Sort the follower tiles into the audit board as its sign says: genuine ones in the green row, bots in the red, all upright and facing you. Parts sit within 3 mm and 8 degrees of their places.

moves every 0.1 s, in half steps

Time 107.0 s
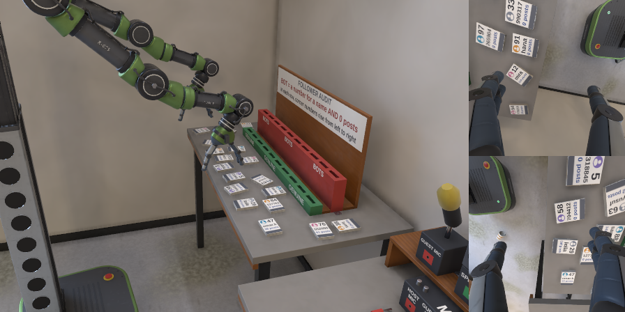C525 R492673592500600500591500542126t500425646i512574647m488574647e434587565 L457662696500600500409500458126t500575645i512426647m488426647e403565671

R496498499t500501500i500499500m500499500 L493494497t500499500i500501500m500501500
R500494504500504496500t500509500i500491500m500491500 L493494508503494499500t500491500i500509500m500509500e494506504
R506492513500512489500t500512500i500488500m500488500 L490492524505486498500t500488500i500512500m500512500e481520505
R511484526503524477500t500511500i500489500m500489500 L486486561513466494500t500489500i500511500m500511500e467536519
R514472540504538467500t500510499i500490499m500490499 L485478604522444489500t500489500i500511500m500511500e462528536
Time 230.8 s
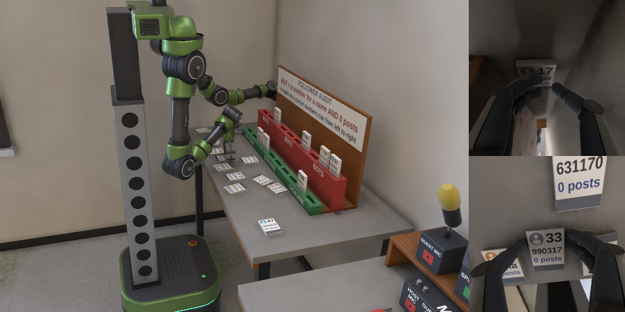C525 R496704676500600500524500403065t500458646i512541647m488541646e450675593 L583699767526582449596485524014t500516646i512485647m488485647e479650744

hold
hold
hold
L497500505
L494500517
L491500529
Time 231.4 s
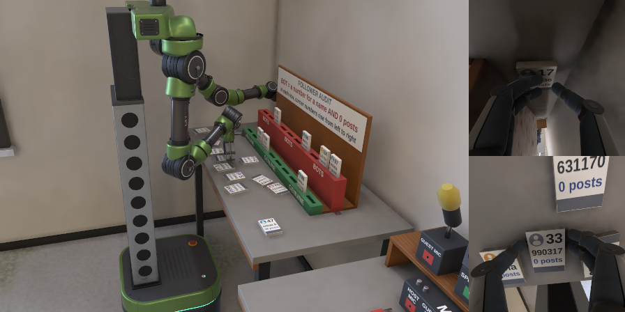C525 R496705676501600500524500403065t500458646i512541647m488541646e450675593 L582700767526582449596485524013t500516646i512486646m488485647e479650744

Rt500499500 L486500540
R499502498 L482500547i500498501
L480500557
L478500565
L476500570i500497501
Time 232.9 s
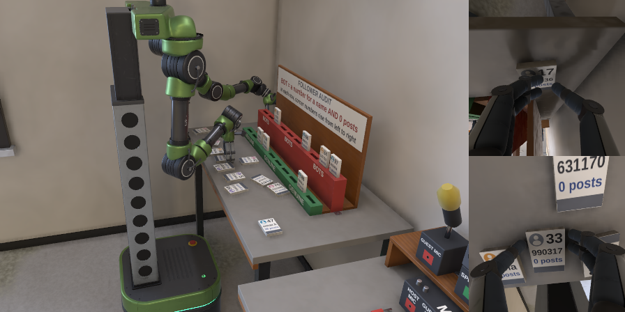C525 R496705676501600500524499403066t500458645i512541647m488541647e450675593 L561700795526582449596484525013t500516646i512486647m488485647e470650756

L444500478
Rm500501500 L449500481i500495501
L461500484i500495501
Li500494501
Rt500501500
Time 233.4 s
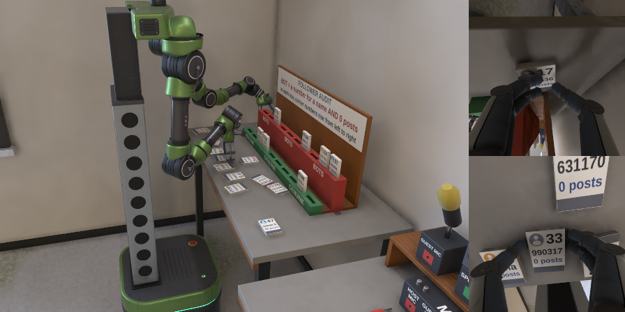C525 R496705676501600500524500403066t500458645i512541647m488541647e450675593 L552700792526582449596484524014t500516646i512485646m488485647e463657751

hold
hold
hold
Rt500505500i500495500m500495500 L499490498
R497502497 L497480495
Rt500505500i500495500 L498464493507500506500
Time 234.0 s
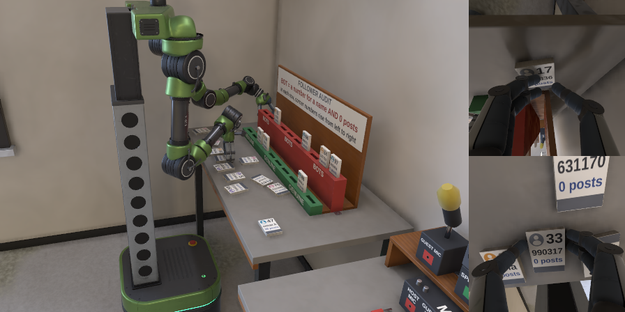C525 R496705676500600500524500403060t500461645i512538647m488539647e450675593 L551698792526582449596485524016t500516646i512481647m488485647e462657751

Rt500505500i500495500m500495500 L498454491516500512500i500502500
Rt500505500i500495500m500495500 L497466489528500519500i500504499
Rt500505500m500495500 L495488486539498526500
Rt500499500i500501500m500495500 L490510489546496530500
R499498498t500508498i500494499m500494499 L490518491550496529500
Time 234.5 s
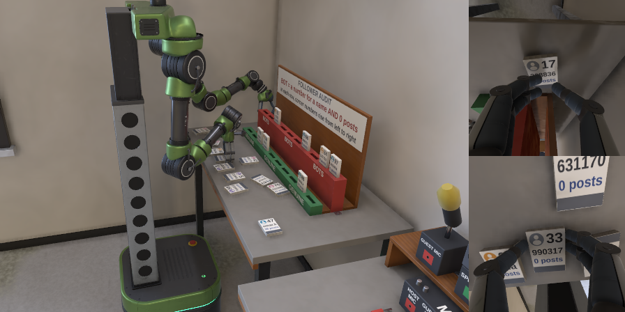C525 R495705676500600500524500403056t500463646i512536647m488536647e450675593 L550696790513594469597494523014t500516646i512484647m488485647e464659746

R499484498t500517496i500487498m500488498 L486516497551494527500i500501500
R501464502503500497500t500523494i500482496m500484497 L485512501550494523500
R504426517515496481500t500520495m500485497 L487504501541494516500
R510394533528492462500t500519496 L489500501530494512500
R531382549539490442500t500517496i500484497 L494496500519496507500
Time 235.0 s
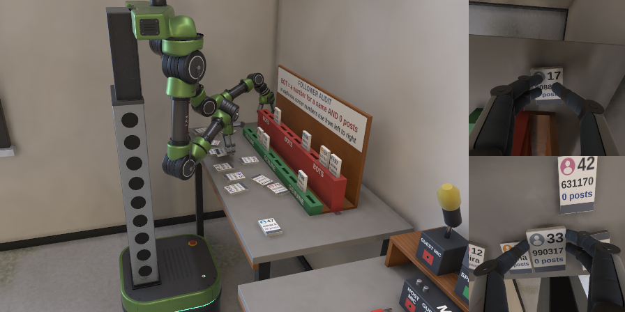C525 R497693679512599509527505404052t500465644i512535646m488535646e450675593 L548698791501600497596500526014t500516646i512485647m488485647e463663738

R556384555544490431500t500516497m500486498
R583392556545492420500i500485497m500487498
R600400552542496416500t500515498
R611404542536500412500i500486498m500488498
R618408531533502409500
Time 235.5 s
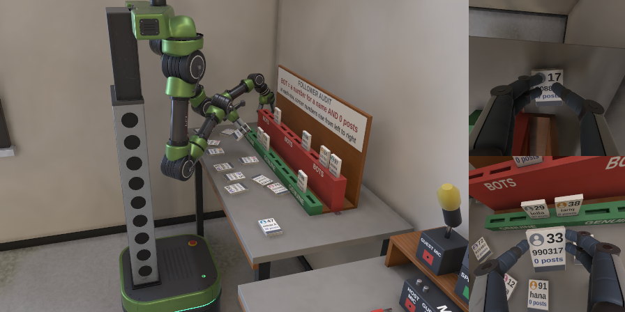C525 R516672691560572535537514408053t500465645i512535646m488535646e450675590 L547698791500600500596501527014t500516646i512485647m488485647e463663737

R623412518527506408500t500515497
R628416509523512407500i500487498
R636428501519516408500m500489498
R641444496514520411500
R637472495510520426500
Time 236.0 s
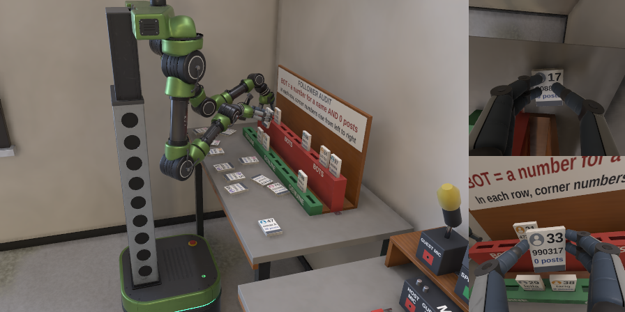C525 R543656693592519535535504407053t500465645i512535647m488535646e449675591 L547698791500600500596501527014t500516646i512485647m488485647e463663737

R624496498506518444500
R591512498504512466500t500514497
R558514500
R527510499
hold
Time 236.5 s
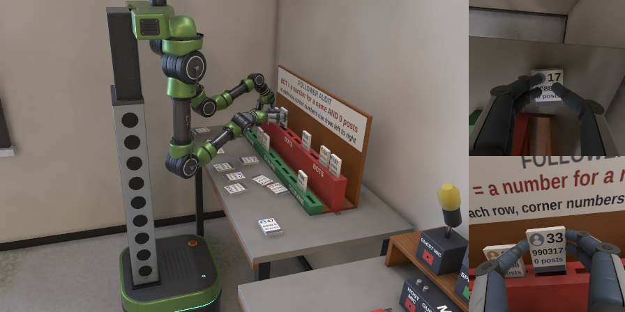C525 R558657693596500529529500404053t500465645i512535647m488535646e452676598 L547698791500600500596501527014t500516646i512485647m488485647e463663737

hold
hold
hold
R502504500500502500500
R502510499502504500500
R502516499
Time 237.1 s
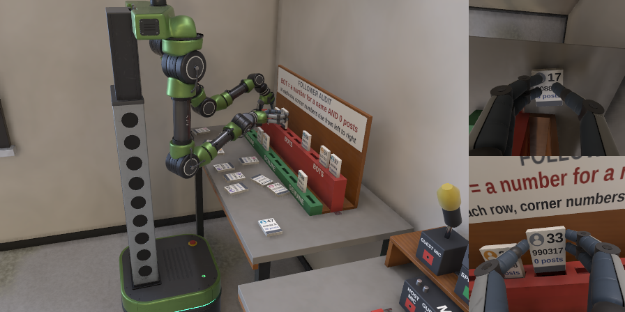C525 R559658693596500528528501404053t500465645i512535647m488535646e453676598 L547698791500600500596501527014t500516646i512485647m488485647e463663737

R500520498
R499522498
R499524498
R499522498
R498518500
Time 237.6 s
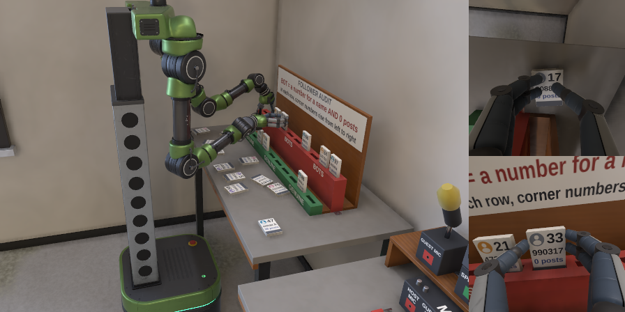C525 R559663693596500528528501404053t500465645i512535647m488535646e452676598 L547698791500600500596501527014t500516646i512485647m488485647e463663737

R498510500
hold
R499502498
hold
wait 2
Rt500510499i500490499m500492499
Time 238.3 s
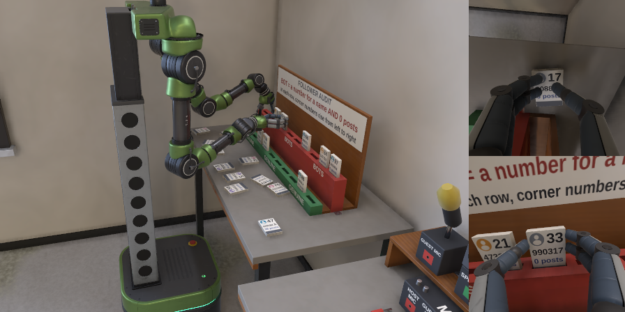C525 R559664693596500528528501404053t500465645i512535647m488535646e452676597 L547698791500600500596501527014t500516646i512485647m488485647e463663737

R498504500t500503500i500497500m500497500
Rt500499500i500501500m500501500
R496502499t500498500i500502500m500502500
R483498494t500497500i500503500m500503500
R462496486499498504500t500496500i500504500m500504500
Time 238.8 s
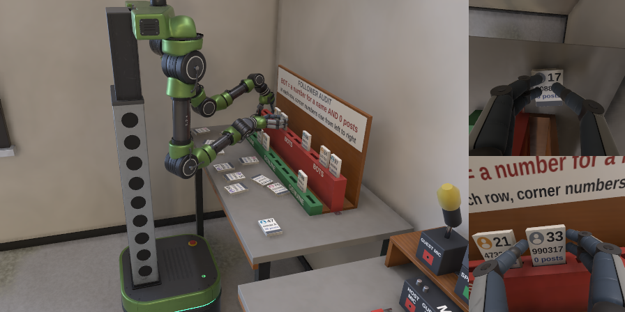C525 R558664693596500528528501404058t500462645i512537647m488537647e452676597 L548698791499600500596501527014t500516646i512485647m488485647e463663737

R431504470495492528500t500496500i500504500m500504500
R406516454492486556500
R402528445487482579500
R411536443484484591500
R425540446478486596500
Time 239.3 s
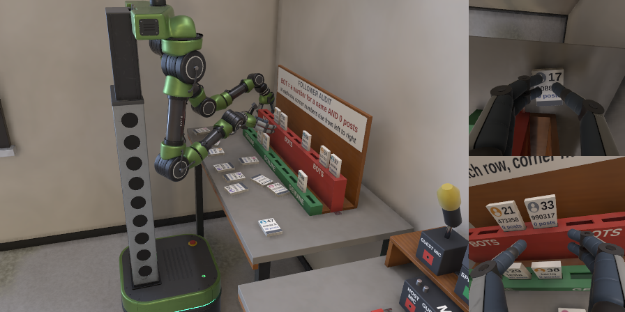C525 R541669685584541535535508407065t500459645i512540647m488541647e444674589 L547698791500600500596500527014t500516646i512485647m488485647e463663737

R436544451475488599500
R443548455471492600500
R449554456465494599500
R453560457459498597500
R454570460454500594500
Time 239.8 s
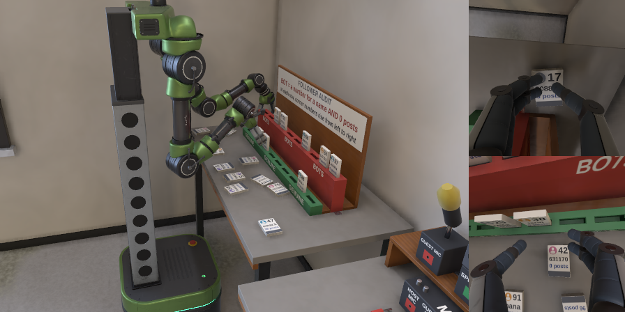C525 R529682676537590524533511406065t500459645i512540647m488541647e453676599 L547698791500600500596501527014t500516646i512485647m488485647e463663737

R460580463453504583500
R465586469455504571500
R475572477468504548500
R485550486
R492528492
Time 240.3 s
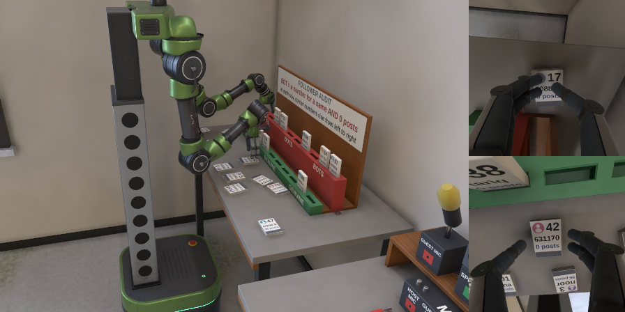C525 R523697671501600500528500404065t500459645i512540647m488541647e463676607 L547698791500600500596501527014t500516646i512485647m488485647e463663737

hold
hold
hold
hold
hold
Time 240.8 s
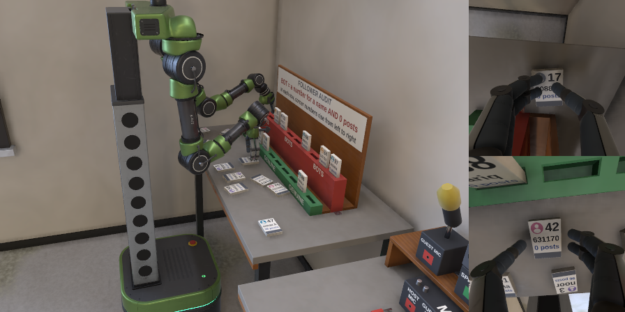C525 R523698671500600500528500404065t500459645i512540647m488541647e463676607 L547698791500600500596501527014t500516646i512485647m488485647e463663737

R500512502 L501502496500488500500t500504500i500496500m500496500
R499526504 L501506494500476498500t500512500i500488500m500487500
R498534501 L502516492500472498500t500520500i500480500m500480500
R498536500 L501522494502478499500t500522500i500478500m500477500
R498528500 L501528496502486500500
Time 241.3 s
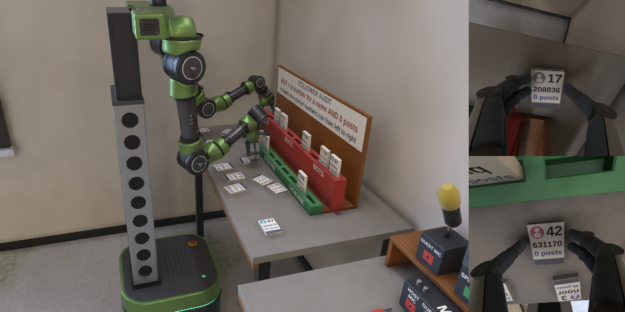C525 R523703671500600500528500404065t500459645i512540647m488541647e462676606 L548700791500600500592500540054t500537646i512465647m488465647e463664735

R498520500 L499530496
R498512500 L499526498
L499520498
Li500499500
hold
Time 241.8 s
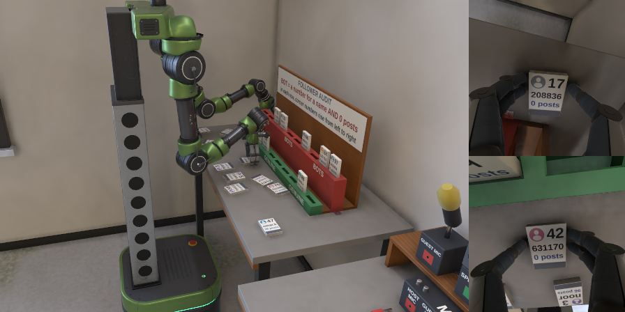C525 R523705671500600500528500404065t500459645i512541647m488541647e461676606 L548705791500600500591500541065t500542646i512460647m488459647e462664734

hold
Rt500504500i500496500m500496500 L499502498t500496500i500504500m500504500
R497502497t500505500i500495500m500495500 L499502496t500495500i500505500m500505500
Rt500505500
Rt500505500i500495500m500495500 Lt500495500i500505500m500505500
Rt500505500i500495500m500495500 Lt500495500i500505500m500505500
Ri500495500m500495500 Lt500495500i500505500m500505500
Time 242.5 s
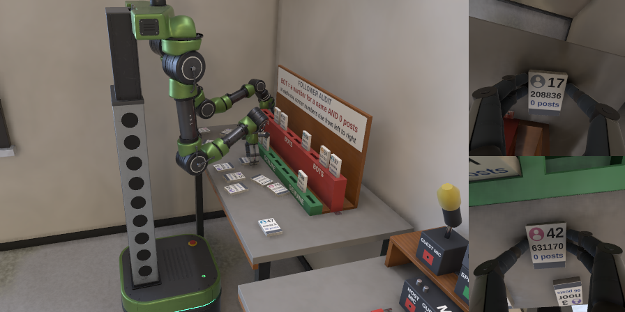C525 R522705671500600500528500404056t500464645i512537647m488537647e461676606 L548705790500600500591500541056t500537646i512464647m488464647e462664734

R498500500t500499500i500495500m500499500 Lt500499500i500501500m500501500
R498498500t500508498i500494499m500494499 L498498500t500491498i500507499m500506499
R500488500t500517496i500488498m500487498 L498482501t500482496i500513498m500513498
R502470500502498499500t500523494i500484497m500483497 L494458507502502499500t500478494i500517497m500516497
R508434500508496492500t500521495m500484497 L483412520514512493500t500481495i500516497m500515497
R513402497517492482500t500519496 L468374527528524486500t500482496
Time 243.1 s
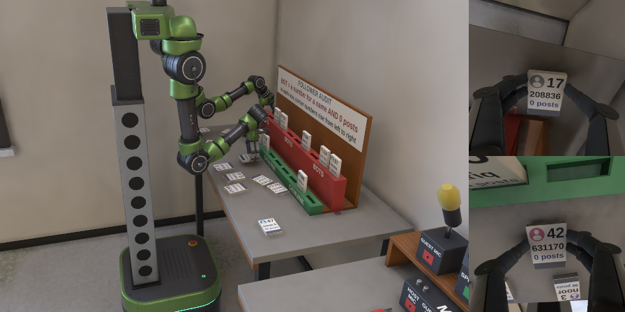C525 R523699672502600502530501404052t500466645i512536646m488536646e462676606 L547697792502600504592497538052t500534645i512465647m488464646e462664735

R520380495528488470500t500518496 L458348518546538481500t500484496
R525374492537486458500t500517496i500485497m500485497 L452340501558548473500t500485497i500515497m500514498
R527382490542486449500t500516497i500486498 L454352476567556469500
R530392489543488443500m500486498 L458368454572560468500i500514497m500513498
R533406490543490436500 L463386433574560467500t500486497
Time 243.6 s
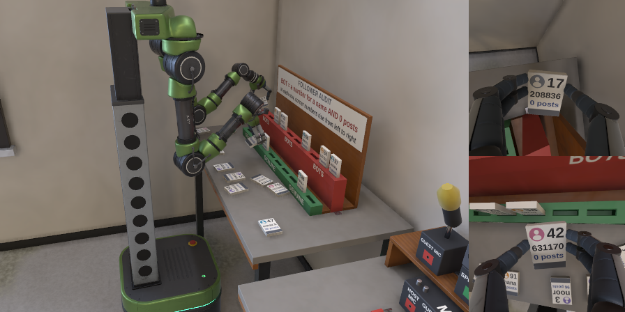C525 R529676671531591529541514410053t500466645i512536647m488536646e459676604 L539668791528588539596471498052t500534645i512465647m488465647e451670728

R535418490541494434500 L468402420576562467500
R537430491538498431500 L473416409577562465500
R539438493534504430500t500515497i500487498m500487498 L478428398577562465500
R545446495530510427500 L485442387575562465500
R548454498527514426500 L489454378575562465500
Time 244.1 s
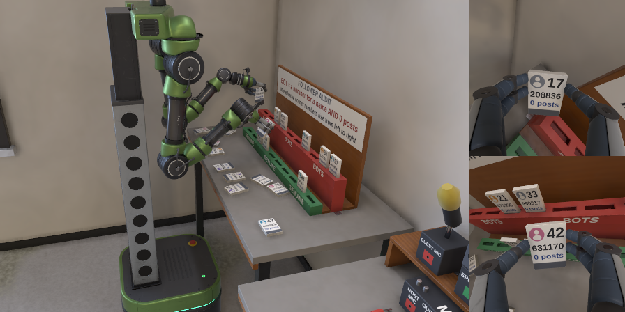C525 R539662671567557547548515413053t500466645i512536647m488536646e444675596 L536652773565551556575467443053t500535645i512465646m488465647e429676711

R556464499523518425500 L498470366573562465500
R563472503518524426500 L507484355573560465500
R577484507514528427500 L518504344570558466500
R588496512509532432500 L529522340564552468500
R591510516505528446500 L540538357549542475500
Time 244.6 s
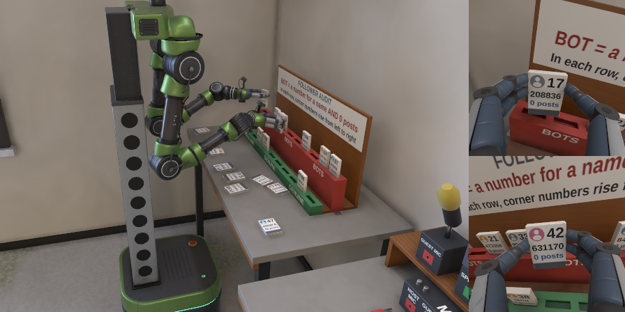C525 R554656672592513537537504407053t500466645i512536647m488536646e438673591 L540650743592510539540490409053t500535645i512465646m488465647e410674700

R584520517501522461500 L543548385535530482500
R564520516501514478500 L539542427521520491500
R541516510 L530532462
hold
R506504501
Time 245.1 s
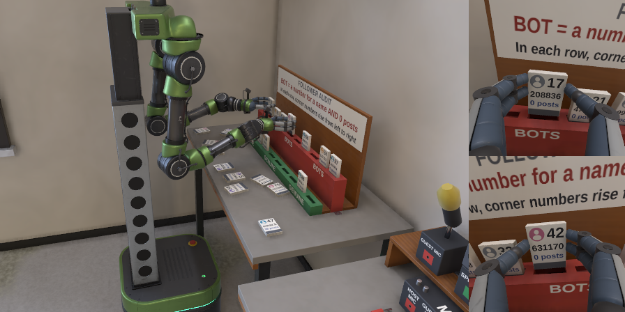C525 R565659674596500530530500404053t500466645i512536647m488536646e445675595 L546657731596500530530500404053t500535645i512465646m488465647e408674702

L500502498
R498500500
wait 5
R496498499
hold
hold
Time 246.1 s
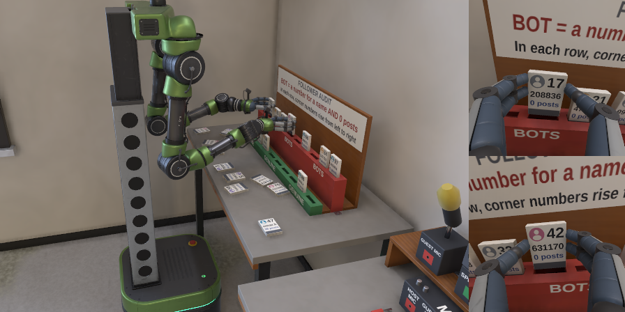C525 R565660674596500530530500404053t500466645i512536647m488536646e445675595 L547657731596500529529500404053t500535645i512465646m488465647e409674702

R496500501498504500500 L500506500500498500500
R493504502499506498500 L502514500500496500500
R493510502 L502524500
R496516501 L500528500
R498520500 L498528500
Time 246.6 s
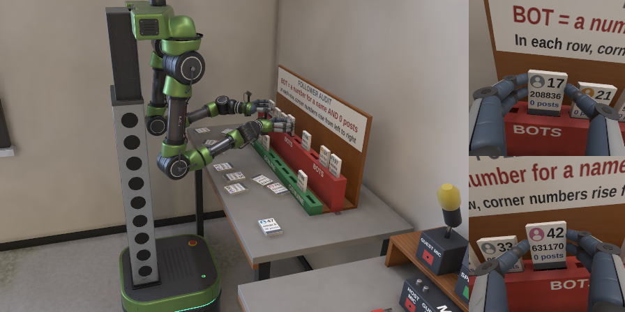C525 R564662674596500527527499404053t500466645i512536647m488536646e445675594 L547661731595500531531500405053t500535645i512465646m488465647e408674703

R498522500 L498522500
R498522500 L498516500
R498518500
hold
hold
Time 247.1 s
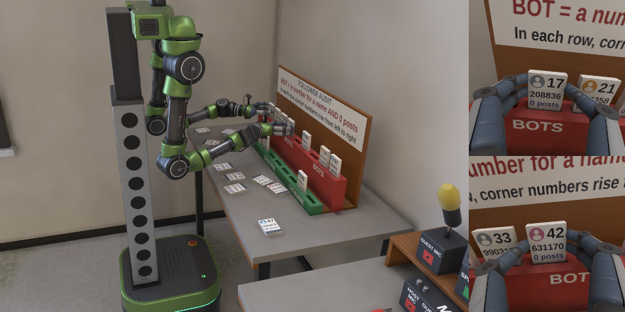C525 R564665674596500527527499404053t500466645i512536647m488536646e444675594 L547664731595500531531500405053t500535645i512465646m488465647e408674702

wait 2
R498500500t500511498i500490498m500490498 Lt500490499i500510499m500509499
Rt500504500i500497500m500497500 L498500500t500497500i500503500m500503500
Rt500499500i500501500m500501500 Lt500501500i500499500m500499500
R494498499t500498500i500502500m500502500 L494498499t500502500i500498500m500498500
R481496495t500497500i500503500m500503500 L483496494t500503500i500497500m500497500
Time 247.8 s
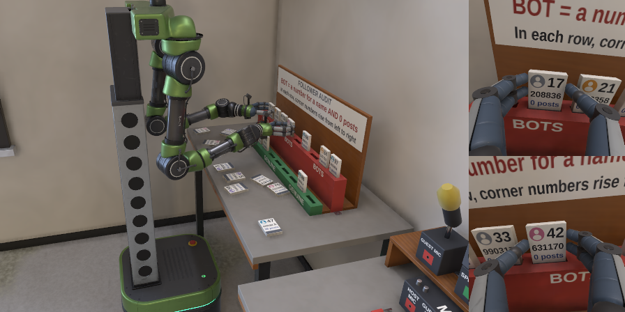C525 R564666674596500527527499404056t500464645i512537647m488537647e444675594 L547664731595500531531500405056t500537645i512463647m488463647e408674702

R457496491500498502500t500496500i500504500m500504500 L463496491497500503500t500504500i500496500m500496500
R415502493501482519500t500495500m500504500 L429502495485502517500t500505500i500496500m500496500
R375512498503466538500i500502500m500502500 L404510505470504536500t500503500
R354520509502454560500 L410518531457502555500t500502500
R347526520496450573500 L430526559450496568500
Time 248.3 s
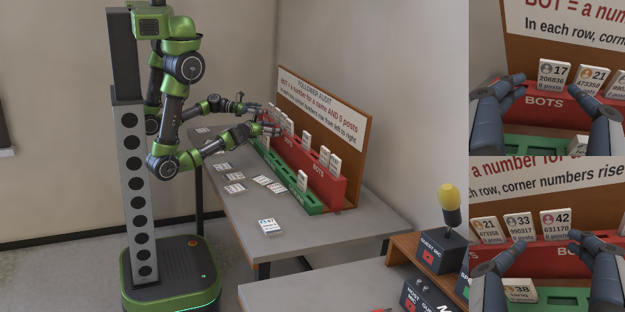C525 R547667674590515540540506408065t500459645i512541647m488541647e434672586 L534665732594519528530492405065t500541645i512459647m488459647e400672697

R353530529487454583500 L448538586448486576500
R359536537478458587500 L454548602449476580500
R364540540468468589500 L445554604451468581500
R366542543459476589500 L436554600453462581500
R368546543450488586500 L422556588454456579500
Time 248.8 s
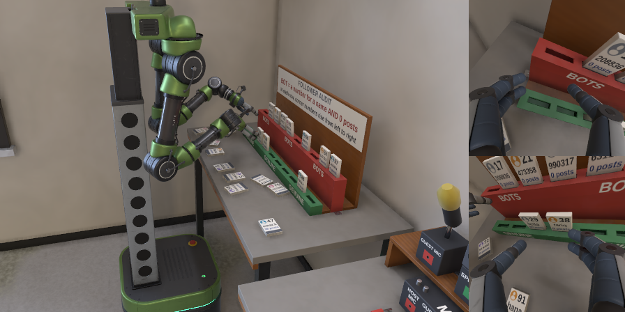C525 R518676682554565554555522419065t500459645i512541647m488541647e436672585 L524676750567571523550481415066t500542645i512459647m488459647e417675702

R369550546442500584500 L413556575456454578500
R372556549435512579500 L404562556456452576500
R374562549431522571500 L399564541457452572500
R384568545436528558500 L401568519459458564500
R400570539446528544500 L411566503466466555500
